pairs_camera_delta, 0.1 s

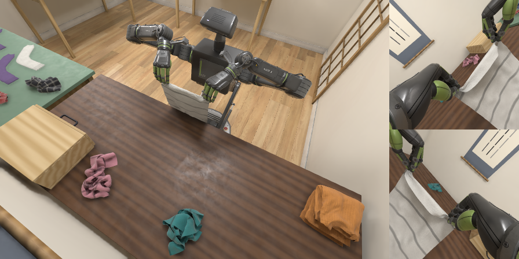R -138 -239 851, -5 82 57, 1 57 -82, 0, tips 17 38 125, 21 52 126, 4 51 126, -13 47 122, -28 49 109. L 55 -151 804, -35 69 63, 74 -21 64, 0, tips 14 -44 123, 22 -50 126, 4 -46 125, -13 -47 122, -28 -49 109. Base. Camera 886, 5 -56 -83

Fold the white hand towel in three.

R: position x=-14 y=+25 z=+7 rotation rx=+1.1 ry=+0.2 rz=+0.6 thumb thumb_x=+4 thumb_y=+43 thumb_z=-26 index index_x=-3 index_y=-28 index_z=-15 middle middle_x=+2 middle_y=-14 middle_z=-8 ring ring_x=+0 ring_y=+0 ring_z=+0 little little_x=+0 little_y=+0 little_z=+0 | L: position x=-15 y=+27 z=+6 rotation rx=+0.9 ry=+1.3 rz=-0.2 thumb thumb_x=+6 thumb_y=-37 thumb_z=-23 index index_x=-4 index_y=+26 index_z=-14 middle middle_x=+1 middle_y=+11 middle_z=-7 ring ring_x=+0 ring_y=-1 ring_z=+0 little little_x=+0 little_y=+0 little_z=+0 | base forward=+0 left=+0 turn_left=+0.0
